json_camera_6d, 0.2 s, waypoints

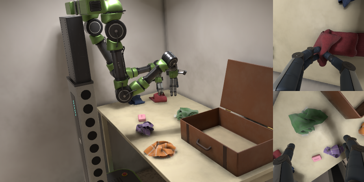R 253 -10 1764, 15 93 34, -29 37 -88, 126, tips 0 -75 146, 12 74 147, -12 74 147. L 197 18 2256, 16 99 5, -21 -1 98, 6, tips 0 20 144, 12 -3 146, -12 -3 146. Base. Camera 815, -9 -95 -31
{"right": {"position": [0.253, -0.010, 1.764], "rotation": [0.944, -0.033, -0.328, -0.293, 0.370, -0.882], "gripper": 0.126, "thumb": [0.000, -0.075, 0.146], "index": [0.012, 0.074, 0.147], "middle": [-0.012, 0.074, 0.147]}, "left": {"position": [0.197, 0.018, 2.256], "rotation": [-0.966, 0.162, -0.201, -0.205, -0.014, 0.979], "gripper": 0.006, "thumb": [0.000, 0.020, 0.144], "index": [0.012, -0.003, 0.146], "middle": [-0.012, -0.003, 0.146]}, "base": [0.000, 0.000, 0.000]}

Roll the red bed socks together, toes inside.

{"right": {"position": [0.253, -0.010, 1.764], "rotation": [0.944, -0.033, -0.328, -0.293, 0.370, -0.882], "gripper": 0.126, "thumb": [0.000, -0.075, 0.145], "index": [0.012, 0.073, 0.147], "middle": [-0.012, 0.074, 0.147]}, "left": {"position": [0.191, 0.024, 2.280], "rotation": [-0.930, 0.194, -0.313, -0.302, 0.085, 0.950], "gripper": 0.000, "thumb": [0.000, 0.009, 0.141], "index": [0.012, 0.006, 0.142], "middle": [-0.012, 0.006, 0.141]}, "base": [0.000, 0.000, 0.000]}
